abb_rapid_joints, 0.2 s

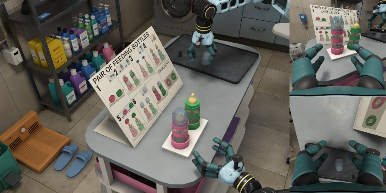R joints 69 94 -71 114 90 -86 48, 378 -430 131, 1 1 -100, 89 -45 0, 54, tips 19 -35 131, 19 35 131, -19 35 131, -19 -35 131. L joints 17 46 -56 104 2 17 127, 466 23 78, 51 -86 0, -86 -51 0, 72, tips 19 44 131, 19 -44 131, -19 -44 131, -19 44 131. Torso joints 744. Base. Camera 666 613 832, -2 -77 -64, -99 9 -7
T_ROB_R: MoveAbsJ [68.7,94.0,-71.4,114.5,90.5,-86.5,47.7], vmax, fine, tool0;
T_ROB_R: g_MoveTo 53.8;
T_ROB_R: Set_thumb [18.6,-35.3,131.2];
T_ROB_R: Set_index [18.6,34.7,130.9];
T_ROB_R: Set_middle [-18.6,35.1,131.1];
T_ROB_R: Set_ring [-18.6,-34.9,131.2];
T_ROB_L: MoveAbsJ [16.9,46.5,-55.5,104.4,2.0,16.8,127.3], vmax, fine, tool0;
T_ROB_L: g_MoveTo 71.9;
T_ROB_L: Set_thumb [18.6,43.9,131.2];
T_ROB_L: Set_index [18.6,-44.3,131.4];
T_ROB_L: Set_middle [-18.6,-44.3,131.5];
T_ROB_L: Set_ring [-18.6,44.0,130.9];
Set_torso [743.8];
Set_base [0.0,0.0,0.0];

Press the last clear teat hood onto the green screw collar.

T_ROB_R: MoveAbsJ [65.5,102.3,-74.6,109.2,92.0,-79.9,34.6], vmax, fine, tool0;
T_ROB_R: g_MoveTo 54.0;
T_ROB_R: Set_index [18.6,35.5,131.7];
T_ROB_R: Set_middle [-18.6,35.0,131.2];
T_ROB_R: Set_ring [-18.6,-34.8,131.2];
T_ROB_L: MoveAbsJ [16.9,46.4,-55.5,104.4,2.0,16.7,127.3], vmax, fine, tool0;
T_ROB_L: g_MoveTo 72.0;
T_ROB_L: Set_thumb [18.6,44.7,131.5];
T_ROB_L: Set_index [18.6,-44.1,131.4];
T_ROB_L: Set_middle [-18.6,-44.9,131.3];
T_ROB_L: Set_ring [-18.6,44.1,130.9];
